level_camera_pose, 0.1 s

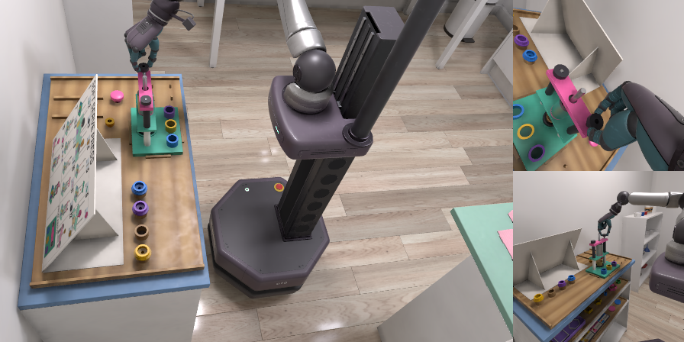R -169 879 982, 0 100 1, -76 1 -65, 12, tips 15 28 124, 16 66 125, 6 45 62, -10 43 56, -22 42 51. Base. Camera 1116, 14 79 59, 98 -17 0
R458720495500600501424501435012t500500500i500500500m500500500r500500500l500500500 B500500500

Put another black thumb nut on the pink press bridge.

R458721495500600501424501435000t502517495i502483495m500500501r500499500
